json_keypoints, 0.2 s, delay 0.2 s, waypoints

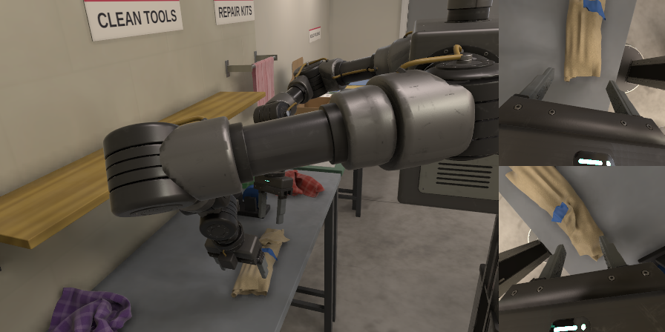R 467 -103 92, 3 26 -96, 91 -40 -8, 60. L 452 127 85, 0 -41 -91, -100 -1 0, 93. Base. Camera 128 759 637, 38 -84 -38, -92 -38 -8
{"right": {"points": [462.9, -134.7, 208.1, 430.2, -87.4, 95.5, 503.0, -119.5, 89.1]}, "left": {"points": [451.9, 175.8, 195.0, 396.0, 126.1, 85.5, 508.7, 127.5, 85.3]}, "base": [0.0, 0.0, 0.000]}

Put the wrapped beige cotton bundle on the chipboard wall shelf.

{"right": {"points": [466.5, -163.8, 206.5, 422.6, -119.1, 94.4, 513.1, -133.7, 90.7]}, "left": {"points": [452.0, 175.4, 194.9, 395.7, 126.1, 85.4, 508.4, 126.8, 85.2]}, "base": [0.0, 0.0, -0.001]}
